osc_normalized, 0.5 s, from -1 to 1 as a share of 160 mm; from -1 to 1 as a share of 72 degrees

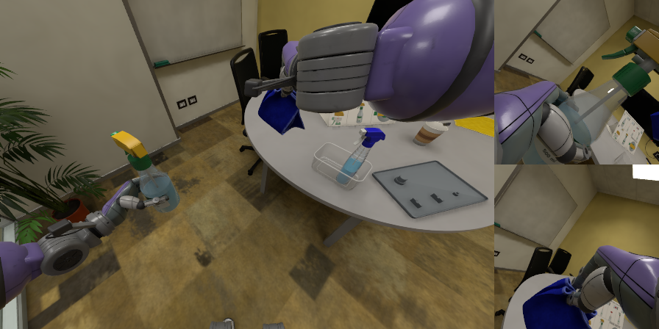R 538 -87 426, 57 -5 -82, 82 -7 57, 2, tips 17 35 125, 22 52 126, 3 52 127, -12 47 122. L 415 236 202, 34 -93 -14, -94 -34 0, 61, tips 15 -11 124, 20 -88 127, 4 -86 125, -13 -88 121. Base. Head 0 48. Camera 155 1 589, 67 0 -74, 0 -100 0

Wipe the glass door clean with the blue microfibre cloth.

[0.000, 0.000, 0.000, 0.000, 0.000, 0.000, 1.00, 0.000, 0.000, 0.000, 0.000, 0.000, 0.000, 0.000, 0.000, 0.000, 0.000, 0.000, 0.000, 0.000, 0.000, 0.000, 0.000, 0.000, 0.000, 0.05, 0.000, 0.000, 0.000, 0.000, 0.000, 0.000, 0.000, 0.000, 0.000, 0.000, 0.000, 0.000, -0.531, -0.432, 0.220, 0.000, 0.000]
